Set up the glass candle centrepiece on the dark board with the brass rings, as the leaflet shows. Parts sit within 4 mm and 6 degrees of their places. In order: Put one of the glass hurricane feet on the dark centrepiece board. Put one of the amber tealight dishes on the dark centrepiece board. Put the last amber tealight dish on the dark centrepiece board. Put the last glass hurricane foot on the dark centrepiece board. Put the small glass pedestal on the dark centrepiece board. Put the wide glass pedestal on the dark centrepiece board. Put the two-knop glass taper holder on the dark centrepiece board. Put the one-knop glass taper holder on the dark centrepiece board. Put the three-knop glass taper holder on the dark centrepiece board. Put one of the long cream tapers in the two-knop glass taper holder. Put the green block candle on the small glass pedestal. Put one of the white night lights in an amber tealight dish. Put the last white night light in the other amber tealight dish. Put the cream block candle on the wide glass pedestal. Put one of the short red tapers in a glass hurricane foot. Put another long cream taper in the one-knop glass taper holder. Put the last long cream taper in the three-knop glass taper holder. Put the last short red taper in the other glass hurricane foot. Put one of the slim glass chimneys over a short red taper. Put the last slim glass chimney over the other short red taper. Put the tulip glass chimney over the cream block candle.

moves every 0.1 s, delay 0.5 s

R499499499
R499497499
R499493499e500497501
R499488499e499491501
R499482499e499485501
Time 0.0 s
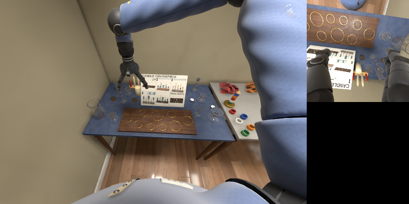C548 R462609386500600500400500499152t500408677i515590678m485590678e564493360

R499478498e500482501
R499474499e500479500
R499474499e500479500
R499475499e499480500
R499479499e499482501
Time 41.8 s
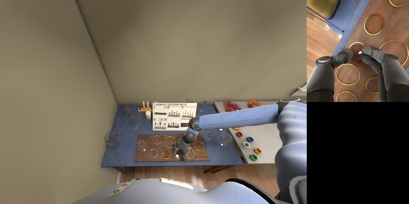C548 R548731317486598488453504588027t500475676i515523677m485525678e655594320

R500507499497501506500
R501506499497501507500
R501506499
R501506499500500503500
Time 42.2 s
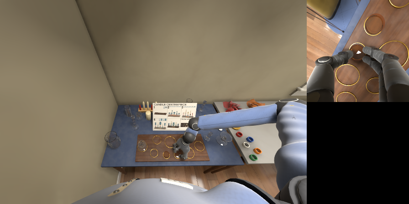C548 R548732317486598488452504588027t500475676i515523677m485525678e654595321

hold
R500506499
hold
hold
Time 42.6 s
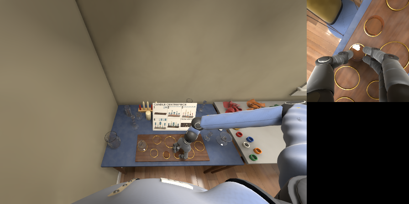C548 R548733317478596483452505588027t500476675i515523677m485526678e658594317

Rt500514495i500489496m500487495
Rt500502499i500500499m500497498
Rt500488501i500512500m500509500
R500506499t500482502i500517501m500513500
Rt500480503i500517501m500514500
Rt500480503i500508500m500508500
Rt500484502m500502500
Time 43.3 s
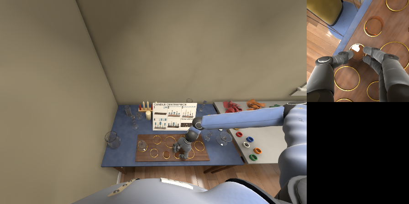C547 R548733317477596482452505588027t500476675i515524677m485527678e659594316

Rt500492501
Rt500502500
Rt500507500m500500501
hold
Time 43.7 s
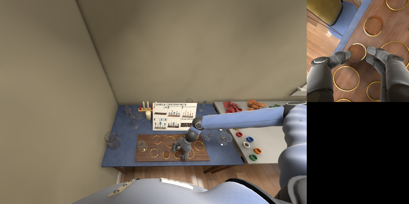C548 R548733318477596482452505588050t500465675i515538678m485538678e659594316

hold
hold
hold
hold
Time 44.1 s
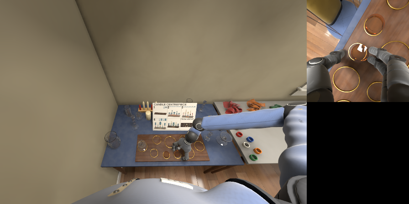C548 R548734317477596483452504588067t500451677i515540678m485541677e659595315

hold
R499496499
R499489499
R499484499e504489500
R499484499
R498489500
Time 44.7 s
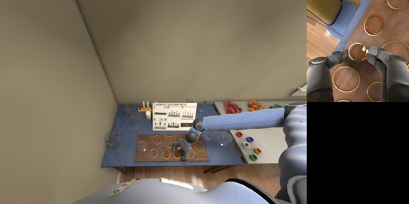C548 R548734317477596484452503588060t500458677i515540678m485540678e659595314

hold
R499498499
hold
hold
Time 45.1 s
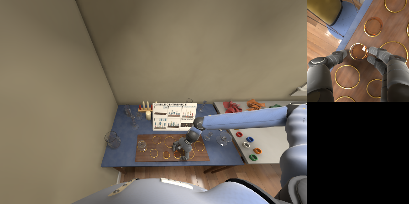C548 R548730317477596483452504588060t500458677i515540678m485541678e660593314

R504498499t500495500i500506501m500505500
R510496499
R517493499502500498500i500504500
R521489498504500495500
R515482497506500492500
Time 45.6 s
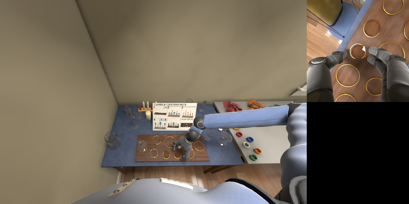C548 R548728317477596483452504588060t500458677i515540678m485541678e660591315

R505476497507500490500e495489511
R489481498508499488500
R476492499508499488500
R473505500506499491500
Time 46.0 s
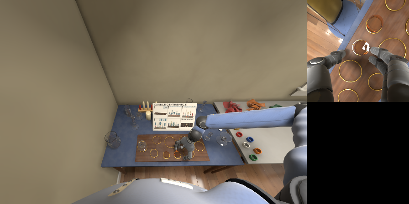C548 R554727317478596485452503588070t500453677i515545678m485545678e663589311

R479514500504500493500
R487515499
R492511499
R497505499
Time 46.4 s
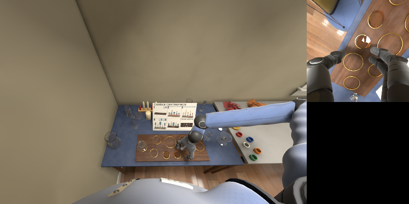C547 R554719317492600495452501588070t500453677i515545678m485545678e661586316

R498502499
hold
hold
hold
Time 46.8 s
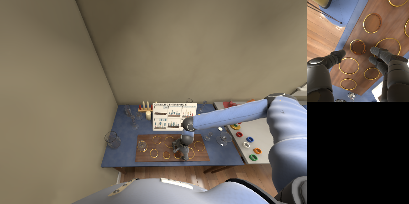C548 R548724317500600500452500588070t500453677i515546678m485545678e647594329

hold
R500504498501500500500t500504500i500496500m500496500e502500498
R500509498501499500500t500505500i500495500m500495500
R499513499t500505500i500495500m500495500
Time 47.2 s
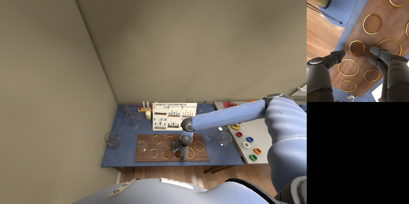C548 R547726317500600500452500588070t500453677i515546678m485545678e646595330

R499514499t500505500i500495500m500495500
R499511499t500505500i500495500m500495500
R499507499t500505500i500495500m500494500
Rt500505500i500495500m500494500
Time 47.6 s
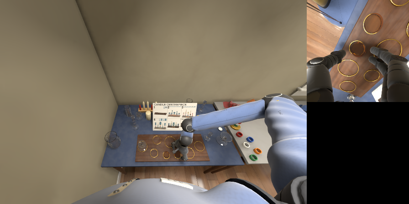C548 R547727317500600500452500588067t500455677i515544678m485544678e645595330

R499500499t500506500i500495500m500494500
Rt500506500i500495500m500494500
R499499499t500506500i500495500m500494500
Rt500504499i500497500m500497499
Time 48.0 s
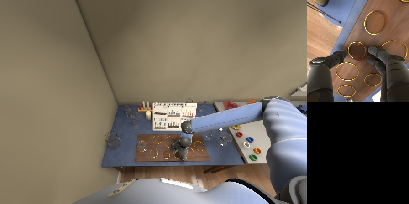C548 R547732317500600500451500587055t500461677i515538678m485538678e645598329

Rt500512496i500492498m500491497
Rt500520493i500485496m500485495
Rt500522492i500483495m500483495
Rt500522493i500483495m500482495
R499497499t500518495i500485496m500484496
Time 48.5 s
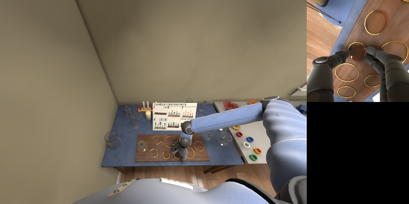C548 R547733317500600500451499587042t500467677i515533678m485531678e645599329

R499498498t500509498i500490498m500489497
R499496498t500511497
R499494498t500515495i500488497m500487496
R499493499500500498500t500517494i500488497m500487497
R499495499499501496500
R498497498498501495500t500519493i500487497m500486497
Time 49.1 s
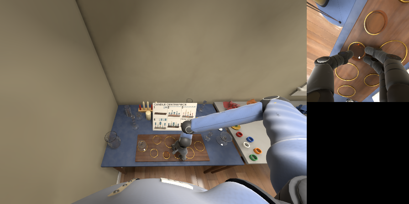C548 R547732317500600500451500587030t500476674i515528677m485527677e645599329

R498498498498501493500
R498498498498500492500t500520492i500486496m500485495
R499498499497500492500
R500498498498500494500
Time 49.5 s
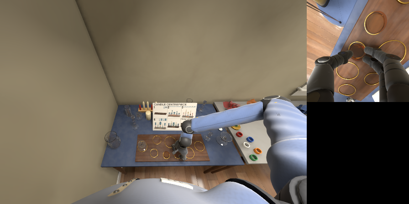C548 R547730317501600500451500587029t500474675i515527677m485525677e644598330

R499499498499501495500
hold
hold
hold
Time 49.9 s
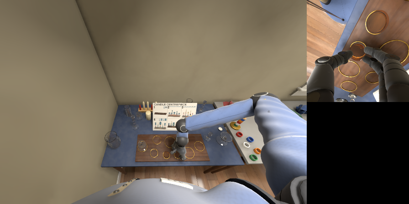C548 R547730316509600498453506588029t500474675i515526677m485525678e636599337

hold
hold
R499500501499500499500
R499501502e499498501
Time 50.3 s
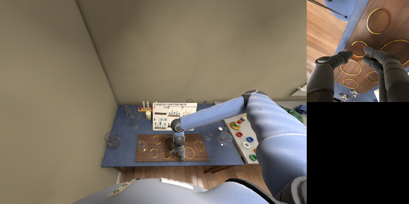C548 R547730316515599495454511588029t500474675i515526677m485525678e629600342

R498502501e499498501
R497503499t500521492m500486496
R496503498
R495501497
R497500498499500502500
